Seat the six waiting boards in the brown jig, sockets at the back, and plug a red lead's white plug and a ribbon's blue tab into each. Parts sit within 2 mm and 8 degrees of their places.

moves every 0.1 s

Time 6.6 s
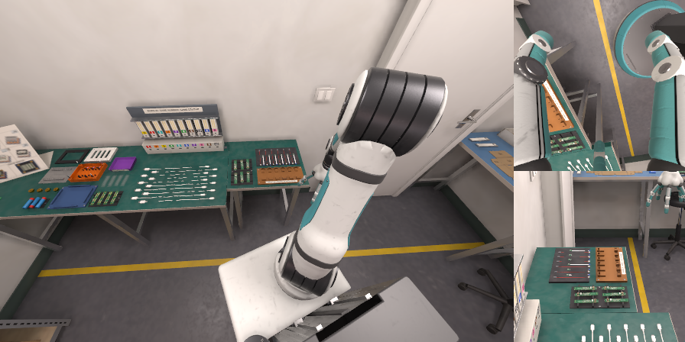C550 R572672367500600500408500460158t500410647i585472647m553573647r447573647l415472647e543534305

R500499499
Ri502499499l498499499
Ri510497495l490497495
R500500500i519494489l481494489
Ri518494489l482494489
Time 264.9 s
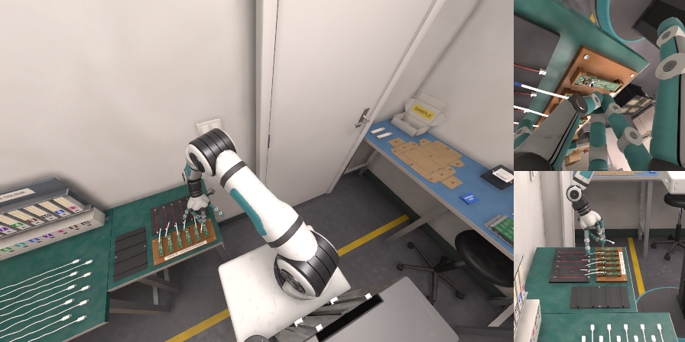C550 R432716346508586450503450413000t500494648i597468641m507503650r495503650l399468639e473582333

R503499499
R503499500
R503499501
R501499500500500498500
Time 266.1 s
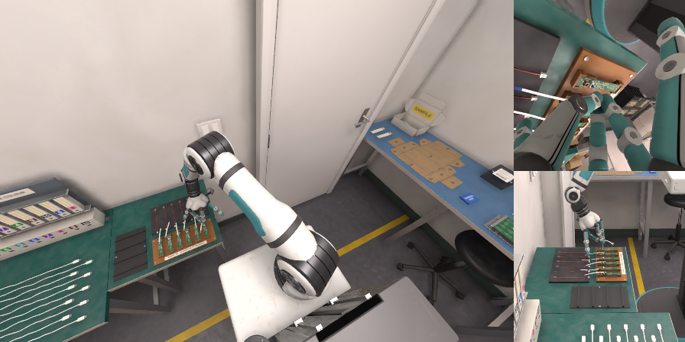C550 R431716346513586451500450413000t500494648i597468641m507503650r495503650l399468639e471584333

hold
R502500498
R503501496
R503501495
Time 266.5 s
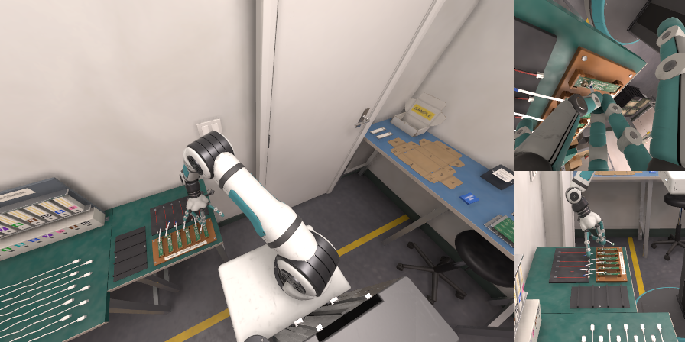C550 R432717345513586451500450413000t500494648i597468641m507503650r495503650l399468639e471583333

R503500496
R503500496
R503501496500499500500
R502502496501495502500
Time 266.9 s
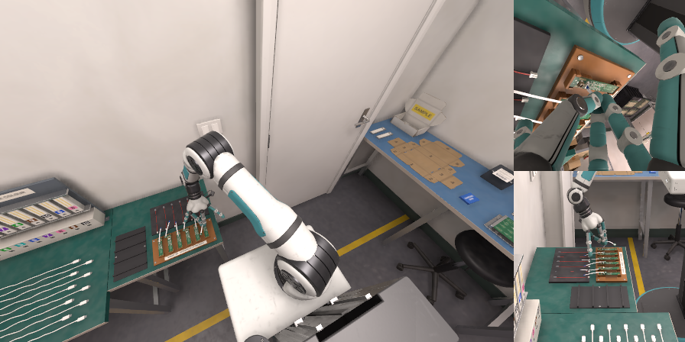C550 R433717344514586451502450413000t500494648i597468641m507503650r495503650l399468639e471583332

R502503497501492503500
R501502498501491503500
R500502499502491503500
R500501500502491503500
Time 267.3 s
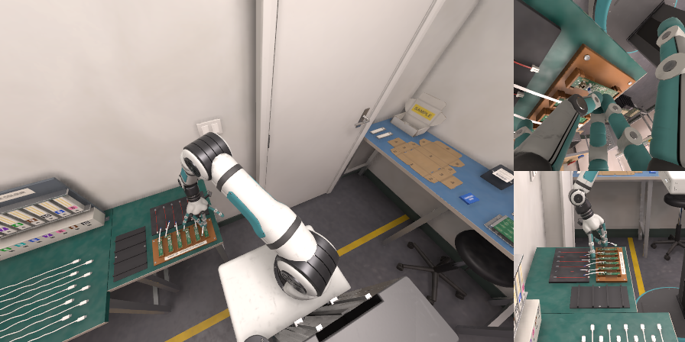C550 R433719343516588454514452413000t500494648i597468641m507503650r495503650l399468639e470583331

R500501500501491503500
R500501500501491504500
R500500500501491504500
R500500500501492503500
